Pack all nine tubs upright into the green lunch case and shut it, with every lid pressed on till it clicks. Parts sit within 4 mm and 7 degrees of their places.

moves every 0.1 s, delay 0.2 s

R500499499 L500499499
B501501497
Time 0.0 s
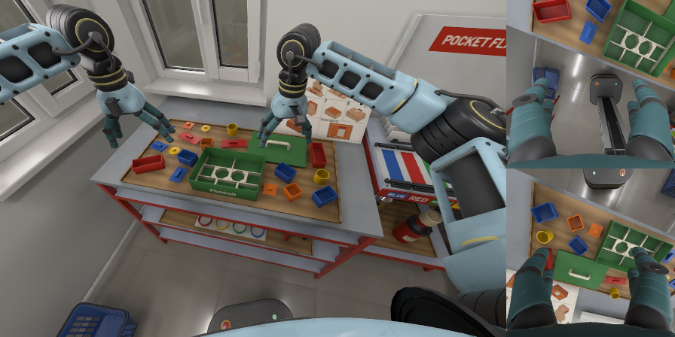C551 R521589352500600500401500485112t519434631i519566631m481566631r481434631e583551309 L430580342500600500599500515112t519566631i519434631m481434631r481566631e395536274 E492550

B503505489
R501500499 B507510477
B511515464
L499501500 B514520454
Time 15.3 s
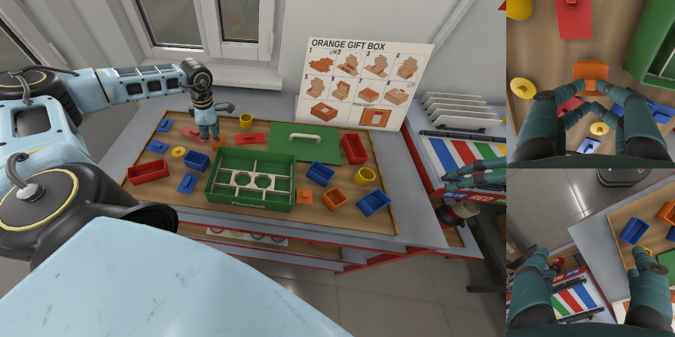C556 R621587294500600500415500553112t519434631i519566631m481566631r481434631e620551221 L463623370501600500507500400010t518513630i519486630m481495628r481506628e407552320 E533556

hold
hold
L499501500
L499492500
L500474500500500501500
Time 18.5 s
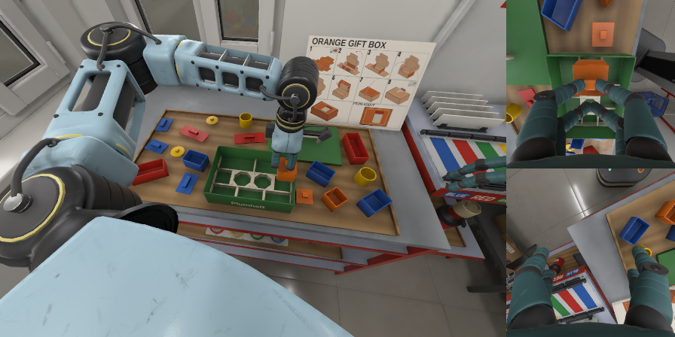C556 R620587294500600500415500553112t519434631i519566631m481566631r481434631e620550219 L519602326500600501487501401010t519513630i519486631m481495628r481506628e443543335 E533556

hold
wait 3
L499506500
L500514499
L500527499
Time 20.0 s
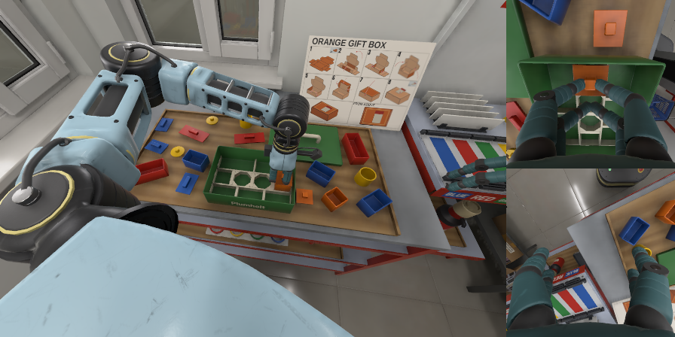C556 R620587294500600500415500553112t519434631i519566631m481566631r481434631e620550219 L519620326500600501487501401010t519513630i519486631m481495628r481506628e445550336 E533556

hold
Lt500494497i500511495m500506497r500494497
L499499500t500501500i500501500m500501500r500501500
Lt500502500i500498500m500498500r500502500
L499496500t500504500i500496500m500496500r500504500
L498492501500499500500t500506500i500493500m500490501r500508501
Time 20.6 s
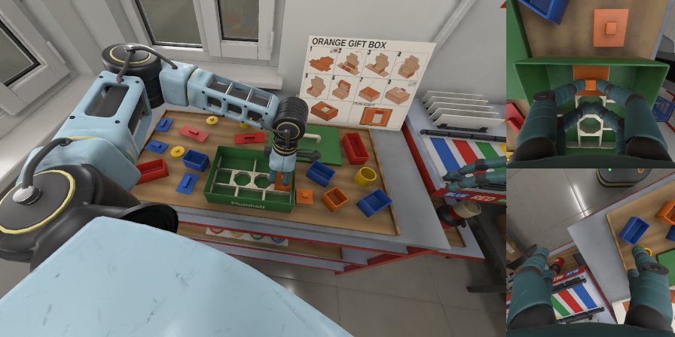C556 R620587294500600500415500553112t519434631i519566631m481566631r481434631e620550219 L519621326500600501487501401014t518515630i519485631m481494628r481508628e445550336 E533556

L496486504500497500500t500506500i500493500m500489502r500510502
L487481514500488500500i500496500m500490502r500509502
L476479527500479500500t500501501m500493502r500507502
L464482541500469500500m500495501e464493492
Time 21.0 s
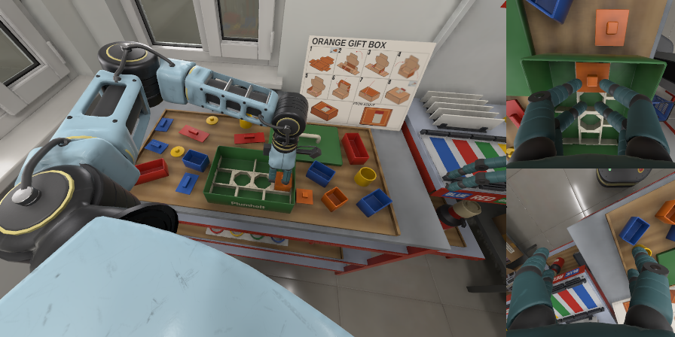C556 R620587294500600500415500553112t519434631i519566631m481566631r481434631e620550219 L517616328500600501494501400027t518521631i519479631m481483630r481517630e443549336 E533556

L456488551500462500500m500497501e458495489
L452494556500457500500e459497487
Re500499501 L450497558500455500500
L450498558500455500500
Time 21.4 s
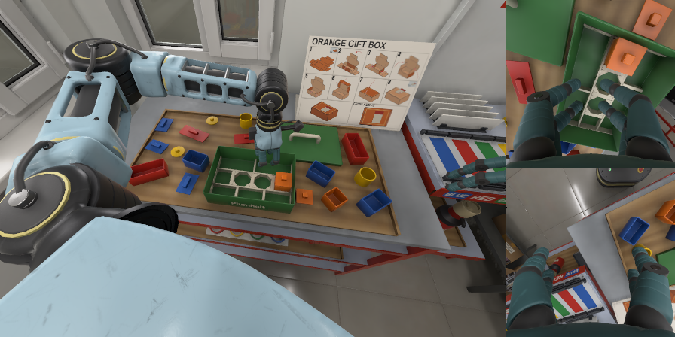C556 R621587294500600500415500553112t519434631i519566631m481566631r481434631e620550219 L503612345500600501535501406026t518521631i519479631m481480631r481520631e430547333 E533556

L450499558500455500500
L449500559500455501500
L449500559500454501500
L449499559501454501500
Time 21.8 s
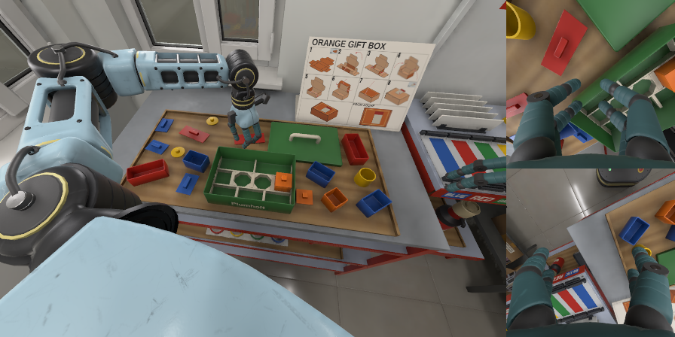C556 R621588294500600500415500553112t519434631i519566631m481566631r481434631e620550219 L489613361500600500572499431026t518521631i519479631m481480631r481520631e420548329 E533556

L450499558501455501500
L450500558501455500500
L451502558501456500500
L454508553501459500500
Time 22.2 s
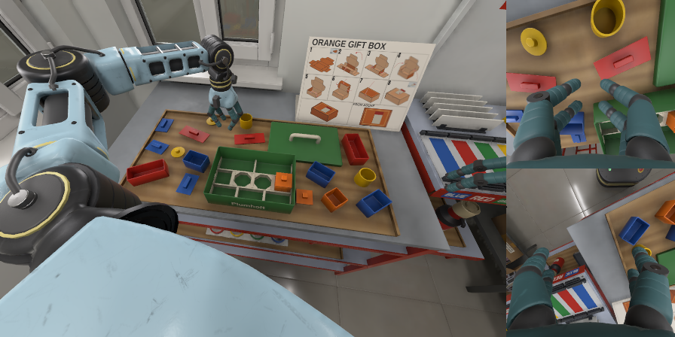C556 R621587294500600500415500553112t519434631i519566631m481566631r481434631e620550219 L473613381500600499597499475026t518521631i519479631m481480631r481520631e418549327 E533556

L461514546501465501500
L473518531501475501500
L484518518502485501500
L493513507
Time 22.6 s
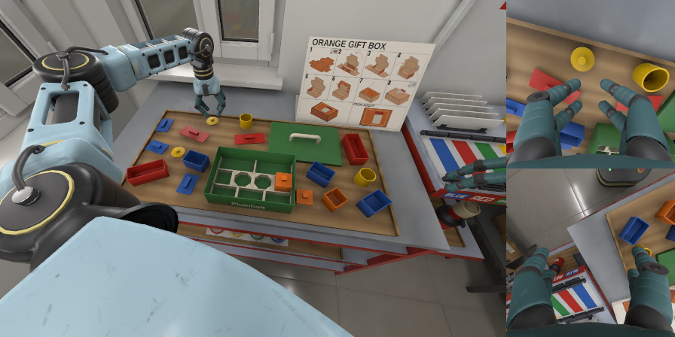C556 R621587294500600500415500553112t519434631i519566631m481566631r481434631e620550219 L459618397501600499598499519026t518521631i519479631m481480631r481520631e423551330 E533556

hold
hold
hold
hold
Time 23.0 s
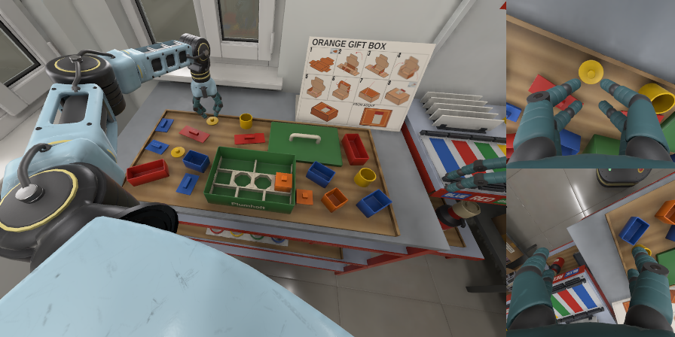C556 R621587294500600500415500553112t519434631i519566631m481566631r481434631e620550219 L458620398500600500598500522026t518521631i519479631m481480631r481520631e424552330 E533556

hold
hold
L501499498
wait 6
L500505498
L500512498
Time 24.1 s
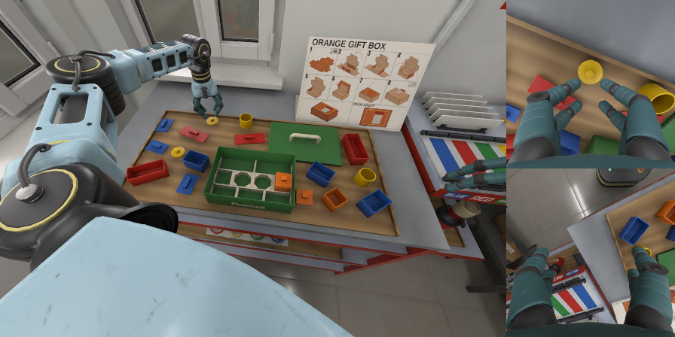C556 R621587294500600500415500553112t519434631i519566631m481566631r481434631e620550219 L458620398500600500598500522026t518521631i519479631m481480631r481520631e424552330 E533556

L500520498
L500525498
L499525498
L499521498500500500500
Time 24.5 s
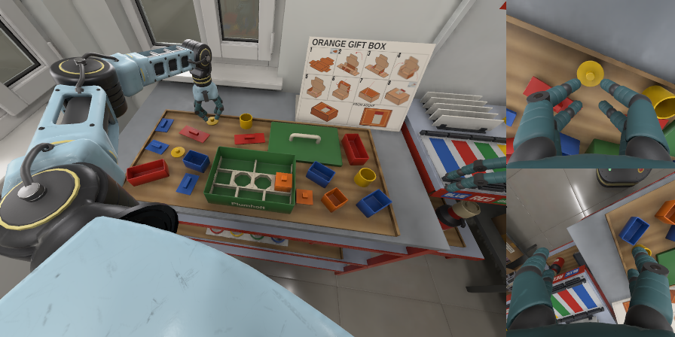C556 R621587294500600500415500553112t519434631i519566631m481566631r481434631e620550219 L458626398500600500598500522026t518521631i519479631m481480631r481520631e425554330 E533556

L500513498
hold
hold
L500500499
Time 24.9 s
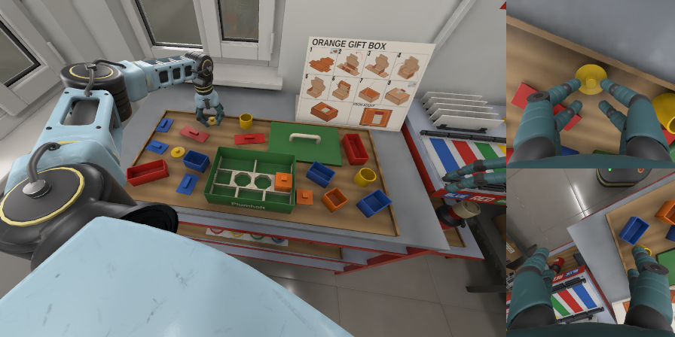C556 R620587294500600500415500553112t519434631i519566631m481566631r481434631e620550219 L458631398500600500598500522026t518521631i519479631m481480631r481520631e426556331 E533556

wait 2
Lt500494499i500510500m500504500r500495500
Lt500494500
Li500505500m500504500
Lt500495500i500505500m500504500r500495500
